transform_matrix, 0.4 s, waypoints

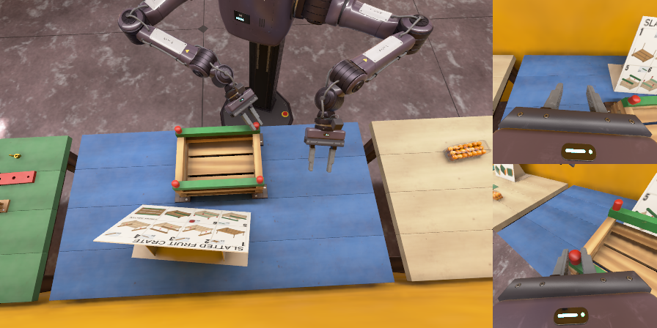R 466 149 147, 37 75 -54, 90 -44 1, 22. L 578 403 226, 78 24 -57, 29 -96 0, 46. Base. Camera 910 290 975, -32 -13 -94, -36 93 -1
right matrix: 0.230 0.898 0.374 0.466 0.489 -0.439 0.753 0.149 0.841 0.009 -0.541 0.147; gripper: 0.022
left matrix: 0.548 0.289 0.785 0.578 0.166 -0.957 0.237 0.403 0.820 0.000 -0.572 0.226; gripper: 0.046
base: 0.000 0.000 0.000

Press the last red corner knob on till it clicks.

right matrix: 0.238 0.899 0.367 0.466 0.503 -0.437 0.746 0.148 0.831 0.007 -0.556 0.144; gripper: 0.000
left matrix: 0.549 0.289 0.784 0.580 0.166 -0.957 0.237 0.404 0.819 0.000 -0.574 0.224
